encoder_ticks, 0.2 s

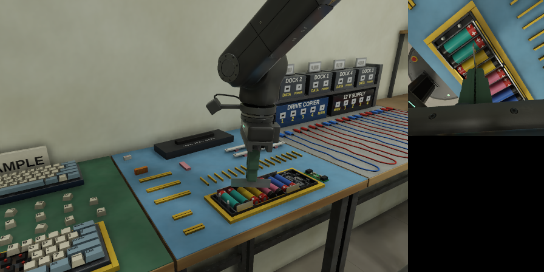R joints -19 25 108 4 46 -44, 424 68 60, 0 6 -100, 86 -50 -3, 1. Torso joints 429. Base. Camera 17 410 337, 82 -46 -34, -50 -87 -2
1834,2334,3280,2096,2566,1550,1,429,0,0,2048

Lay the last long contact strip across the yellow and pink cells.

1856,2304,3333,2104,2544,1247,0,429,0,0,2048
